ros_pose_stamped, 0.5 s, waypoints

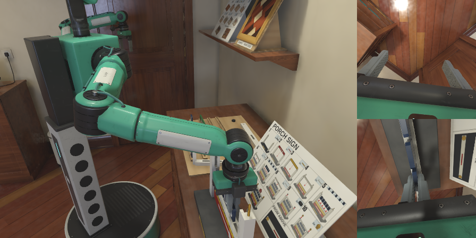R 60 -846 168, 0 0 -100, 82 -58 0, 7. L 477 375 434, 0 0 -100, 0 100 0, 110. Base. Camera -369 -1130 705, 58 68 -44, 74 -67 -5
right_pose: {position: {x: 0.0600, y: -0.8462, z: 0.1678}, orientation: {x: 0.888, y: 0.461, z: -0.002, w: 0.000}}
right_gripper: {position: 0.0069}
left_pose: {position: {x: 0.4770, y: 0.3750, z: 0.4339}, orientation: {x: 0.000, y: -1.000, z: 0.000, w: 0.001}}
left_gripper: {position: 0.1100}
base: {forward: 0.0000, left: 0.0000, turn_left: 0.000}

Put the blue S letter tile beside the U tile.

right_pose: {position: {x: 0.0600, y: -0.8458, z: 0.1678}, orientation: {x: 0.888, y: 0.461, z: -0.003, w: 0.000}}
right_gripper: {position: 0.0219}
left_pose: {position: {x: 0.4768, y: 0.3749, z: 0.4340}, orientation: {x: 0.000, y: -1.000, z: 0.000, w: 0.001}}
